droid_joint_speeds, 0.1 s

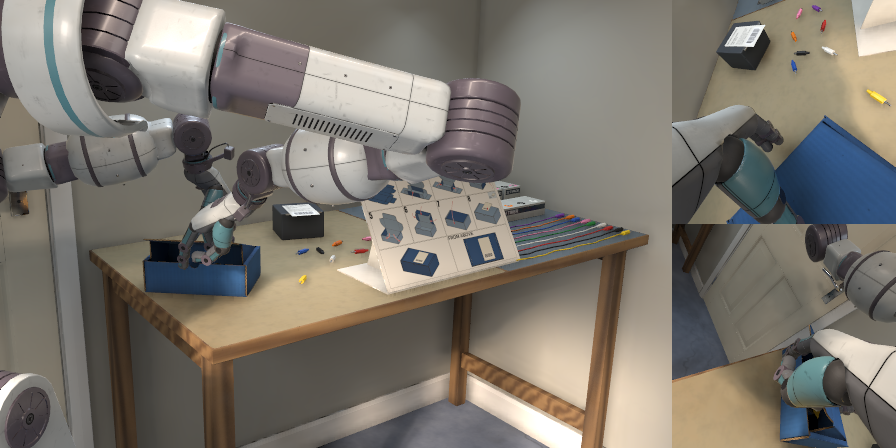R joints 64 72 -82 134 59 -35 -21, 446 -165 98, 28 1 -96, 15 99 5, 0, tips 45 96 117, 40 136 150, 7 50 80. L joints 65 20 -64 97 42 -94 56, 636 -56 85, -36 5 -93, -92 11 37, 119, tips 22 23 147, 30 -129 153, 5 -130 155. Torso joints 540. Base. Camera -807 -721 557, 93 24 -26, 25 -97 1

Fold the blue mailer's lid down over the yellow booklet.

[0.36, -0.45, 0.11, -0.33, 0.51, -0.77, 0.07, 1.00, 0.000, 0.000, 0.000, 0.000, 0.000, 0.000, 0.000, 0.000, 0.000, -0.11, 0.12, -0.11, 0.26, -0.45, 0.21, 0.18, 0.00, -0.002, 0.009, 0.000, 0.000, 0.000, 0.000, 0.000, 0.000, 0.000, 0.000, 0.000, 0.000, 0.00]
